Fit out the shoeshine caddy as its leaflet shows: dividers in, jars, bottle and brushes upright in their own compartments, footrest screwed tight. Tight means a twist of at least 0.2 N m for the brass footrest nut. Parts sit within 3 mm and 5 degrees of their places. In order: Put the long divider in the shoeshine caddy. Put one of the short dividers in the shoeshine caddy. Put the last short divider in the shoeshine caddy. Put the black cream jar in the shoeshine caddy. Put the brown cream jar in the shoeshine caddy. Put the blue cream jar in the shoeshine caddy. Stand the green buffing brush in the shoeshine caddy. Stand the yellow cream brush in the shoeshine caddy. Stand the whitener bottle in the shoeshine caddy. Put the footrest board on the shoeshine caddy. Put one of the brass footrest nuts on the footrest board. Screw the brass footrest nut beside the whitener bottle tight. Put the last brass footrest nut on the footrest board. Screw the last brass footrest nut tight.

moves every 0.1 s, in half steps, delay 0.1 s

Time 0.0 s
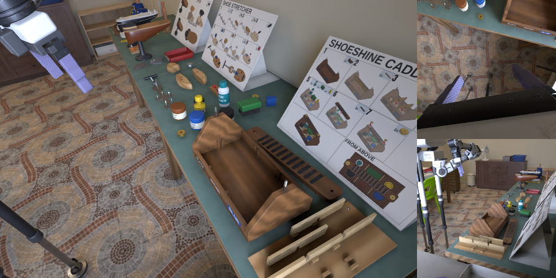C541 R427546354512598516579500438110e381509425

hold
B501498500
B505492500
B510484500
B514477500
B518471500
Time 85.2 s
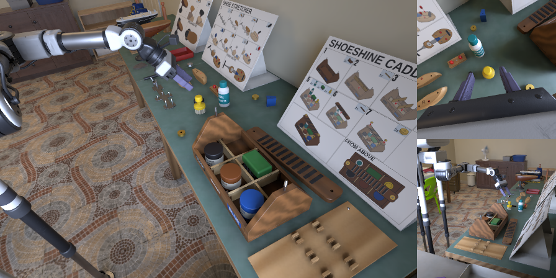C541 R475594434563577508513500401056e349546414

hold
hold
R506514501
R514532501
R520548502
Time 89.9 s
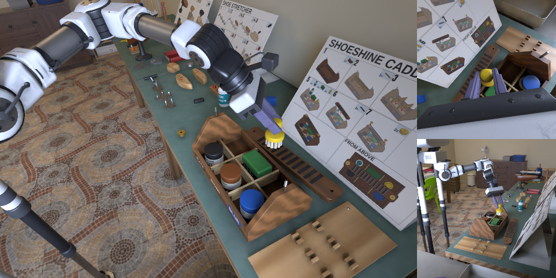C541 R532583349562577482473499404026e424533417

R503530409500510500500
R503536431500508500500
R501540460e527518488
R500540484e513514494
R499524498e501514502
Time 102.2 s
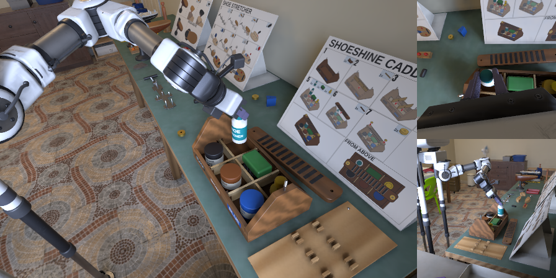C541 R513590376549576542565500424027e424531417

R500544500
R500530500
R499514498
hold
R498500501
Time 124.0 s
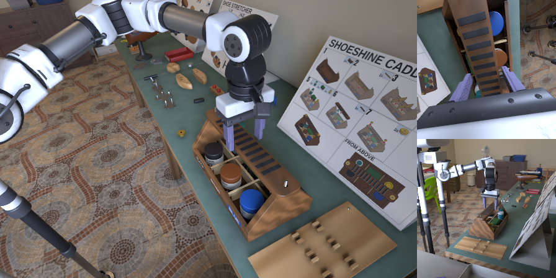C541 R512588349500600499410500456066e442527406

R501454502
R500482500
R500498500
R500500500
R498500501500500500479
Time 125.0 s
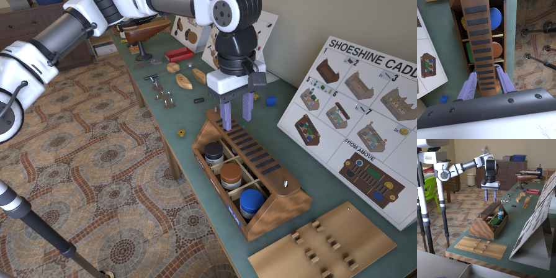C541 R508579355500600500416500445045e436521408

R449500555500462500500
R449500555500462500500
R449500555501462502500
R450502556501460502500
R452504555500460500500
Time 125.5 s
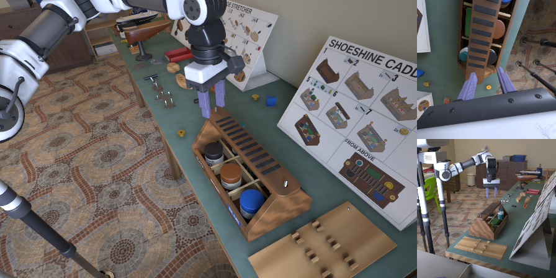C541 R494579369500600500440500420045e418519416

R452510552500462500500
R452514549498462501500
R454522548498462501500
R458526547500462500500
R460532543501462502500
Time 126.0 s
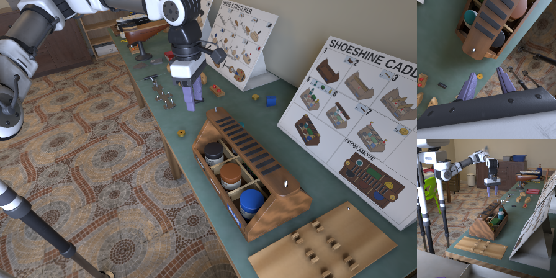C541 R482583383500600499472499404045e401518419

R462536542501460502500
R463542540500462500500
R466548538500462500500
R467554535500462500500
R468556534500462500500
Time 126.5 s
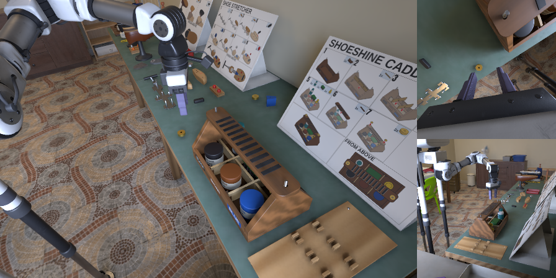C541 R473594393500600499508499400045e388521420

R471554531500464500500
R475552526503466500500
R479542522503474500500
R484530515500480500500
R492516509
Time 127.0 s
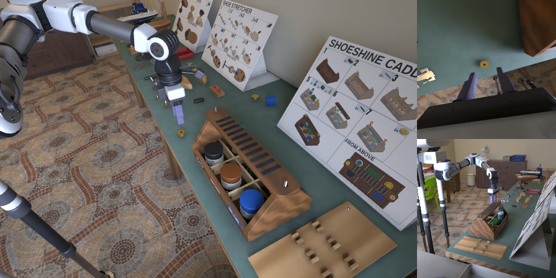C541 R466607401500600500536500407045e381525421

R498506504500496500500
R500502500
hold
hold
R500510500
R500526500
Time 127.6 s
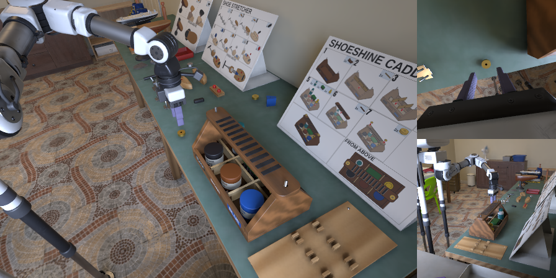C541 R465608401500600500540500408045e380526421

R500540500
R498550501
R500550500
R500546500
R500534500
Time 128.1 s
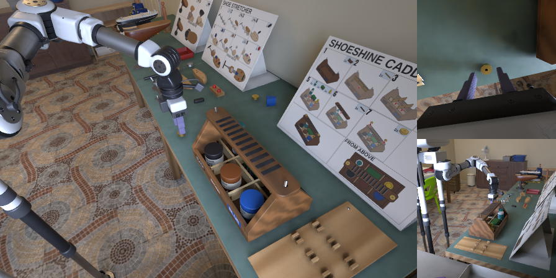C541 R465619401500600500540500408045e382531423

R500524500
R500514500
hold
hold
hold
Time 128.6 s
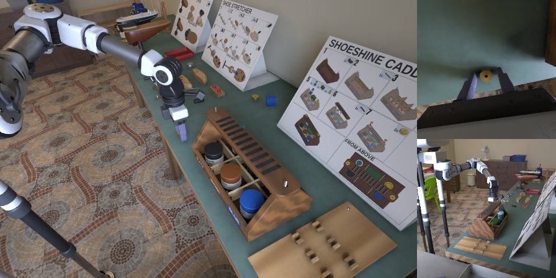C541 R465624401500600500540500408045e383534423

R500500500500500500460
R500500500500500500460
R500500500500500500460
hold
hold
R500500500500500500465
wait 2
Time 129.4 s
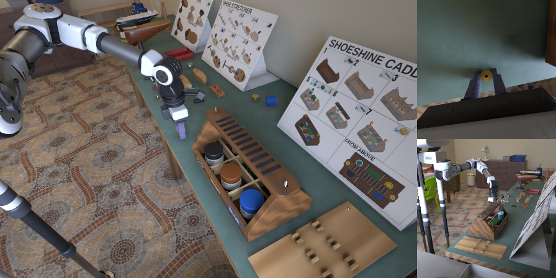C541 R465624401500600500540500408025e383534423

R500492500
R500472500
R500448500
R503426500e486466493
R506414498500496500500
R512412493500486500500
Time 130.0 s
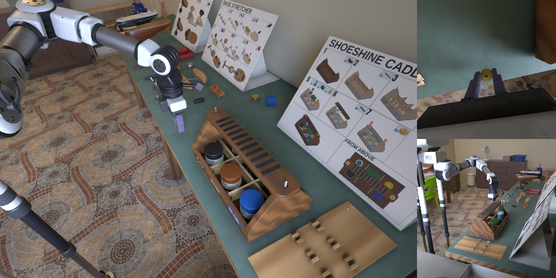C541 R466614401500600500539500408025e381529422

R521416488500476500500
R530422480500470500500
R535426479500466500500e531470493
R536426478500464500500e533490499
R536428478500464500500e534490498
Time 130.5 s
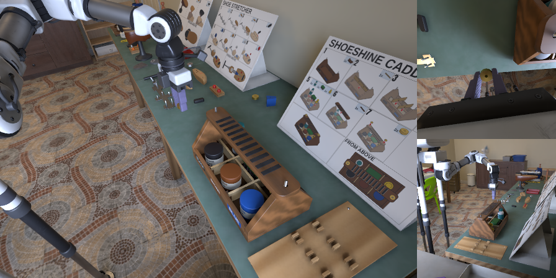C541 R471593397500600500558500419025e384518420

R538430477500464500500e539488497
R541436474500464500500e546496499
R546450470500464500500e554496497
R555468466500464500500e566506498
R564482461500464500500e574508496
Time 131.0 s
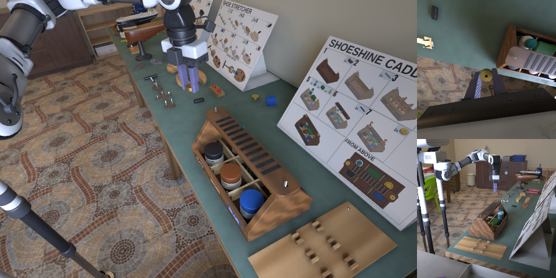C541 R482575391500600500582500442025e395517419

R564498461500466500500e575502490
R553514467500472500500e561500489
R538526477502482499500
R518536488502492499500
R505534496
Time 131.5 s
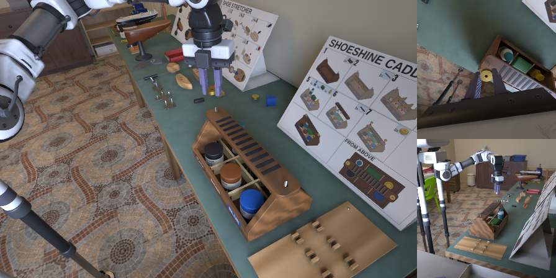C541 R496576382500600500594500466025e412518417

R498518501
hold
hold
hold
R500502500
R500506497
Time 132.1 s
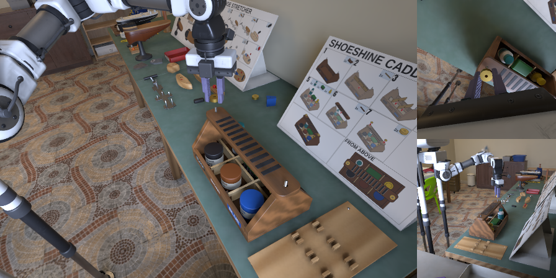C541 R497580381500600500594500467025e413519417

R500508497
R502510499
R500512500
R500512500
R500510500
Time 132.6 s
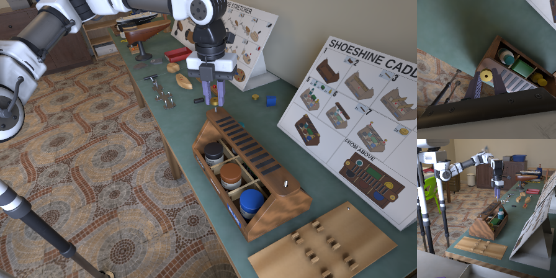C541 R497583381500600500594500467025e414520418

R500510500
R500512500
R500512500
R500512500
R500512500
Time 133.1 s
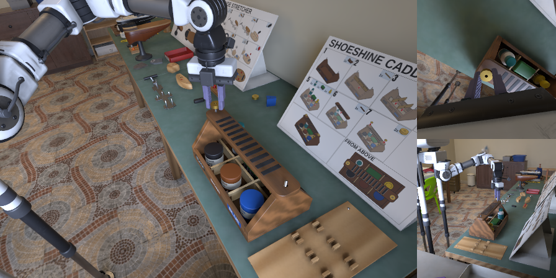C541 R497586381500600501594500467025e414522418

R500512500
R500512500
R500510500
R500500500
hold
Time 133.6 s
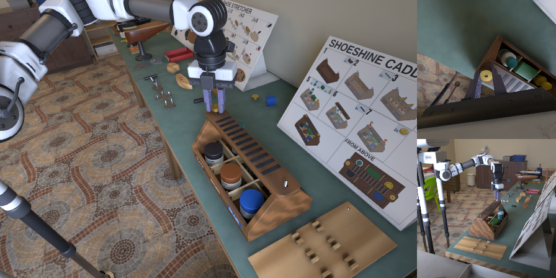C541 R497588381500600500594500467024e414523418

hold
hold
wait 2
R500500500500542500500
R500500500500586500500
R500500500500604500500
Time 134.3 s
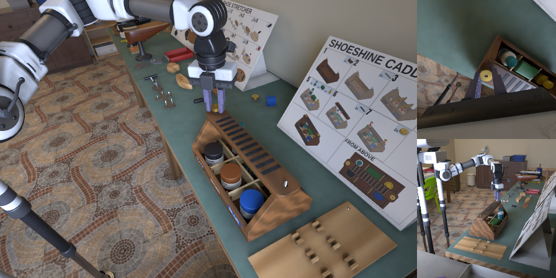C541 R497588381500600500590500457024e414523418

R500500500500606500500
R502500499498606501500
R502500499498606501500
R500500497500606500500
R500500497500606500500e505526503
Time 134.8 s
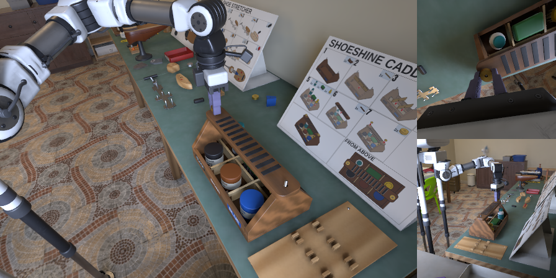C541 R496588381500600500517500401024e414529420

R502500496501606502500
R502500496501606502500
R502500496498606501500
R501500494498606501500
R501500494498606501500
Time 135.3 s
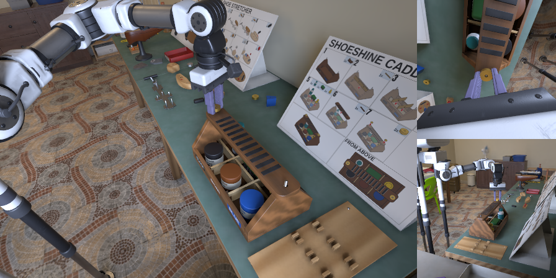C541 R497588382500600501429501430024e414534421

R501500494498606501500
R499500493498606501500
R499500493500608503500
R499500493500608503500
R498500494500606503500e506520501
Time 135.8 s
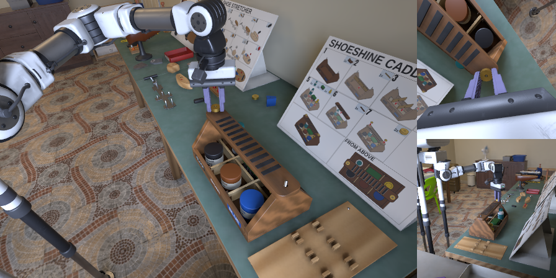C541 R497588382501600501402501519024e415537421

R498500494500606503500
R498500494500606503500
R498500494500606503500
R498500494500606503500
R496500495501606504500
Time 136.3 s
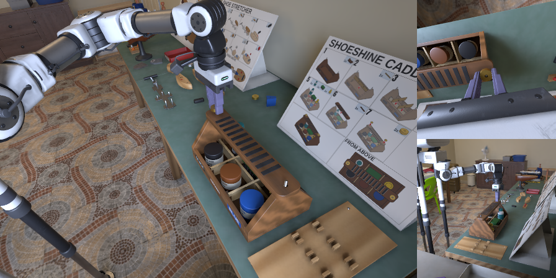C541 R497588382501600500460500591024e415541421

R496500495501600504500
R497500497501564502500
R497500497501524502500
R497500497501504502500
hold
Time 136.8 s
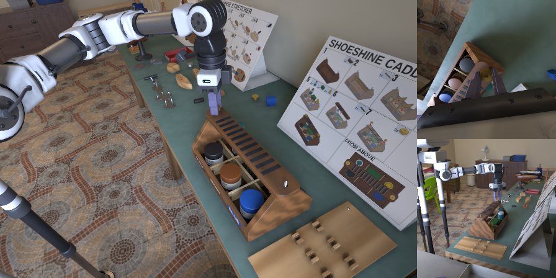C541 R497588381501600500525500597024e416543421

R500500500500500500500
hold
hold
hold
R500500500500500500511
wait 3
R500500500500496500500
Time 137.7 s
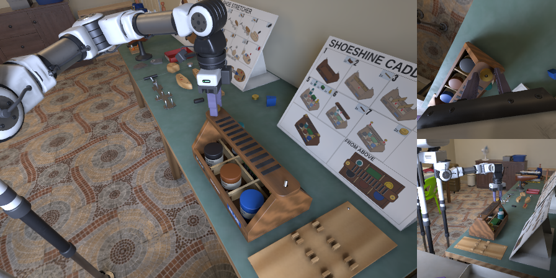C541 R497588381501600500526500597035e416543421

R499500498501464502500
R497500497501424502500
R499500498500400500500
R498500501499392498500
R498500501500392500500
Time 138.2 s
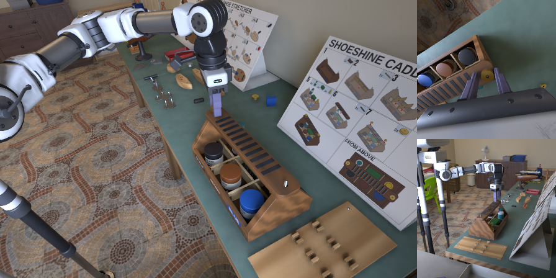C541 R497588381500600500470500596035e416541421

R500500500500392500500
R502500499502392499500
R500500500502392499500
R500500500499394498500e497492500
R500500500499394498500
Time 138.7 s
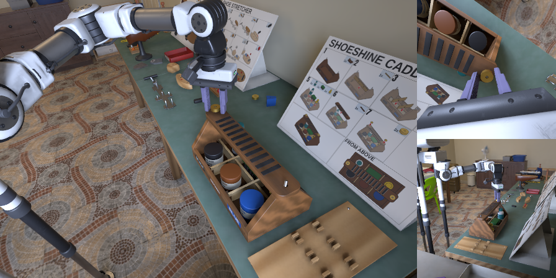C541 R497588381500600501404500528035e415537421

R500500500500392500500
R498500501500392500500
R500500500500392497500
R501500502500392497500
R501500502500392500500e497490500
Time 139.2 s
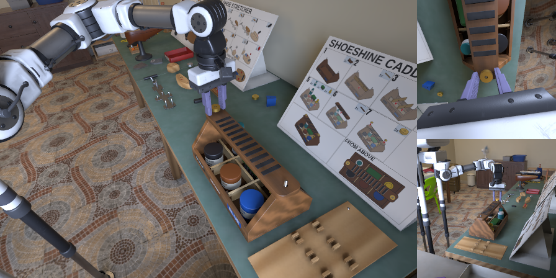C541 R497588381501600500423501436035e415533420

R500500500500394500500
R500500500500394500500
R500500500500392500500
R498500501500392500500
R500500500500392497500
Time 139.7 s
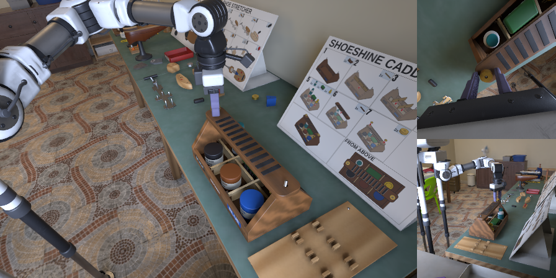C541 R497588381500600500511500401035e415529420

R500498500502392499500
R500500500500392500500
R500500500500394500500
R500500500499394498500
R498500501502392499500
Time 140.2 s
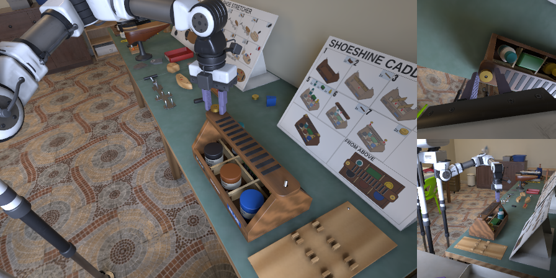C541 R497588381500600500588500453035e414523418

R498500501502392499500e499478493
R500498500500394500500
R500500500499396498500
R501500502500428500500
R500500500500468500500
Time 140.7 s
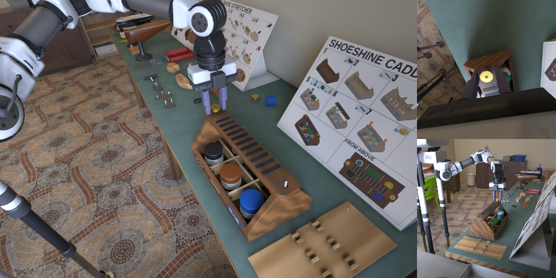C541 R497588381500600500589499545035e414516416

hold
hold
R500500500500502500465
hold
hold
hold
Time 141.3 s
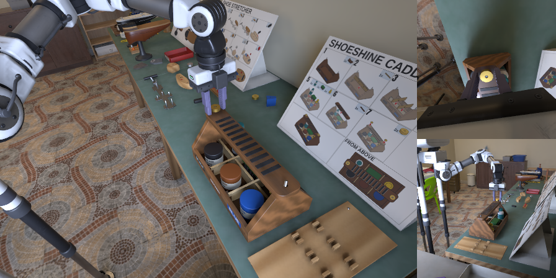C541 R497588381500600500586500551029e414515416

R500500500500502500500
R500500500500534500500
R500500500500576500500
R500500500500602500500
R500500500500606500500
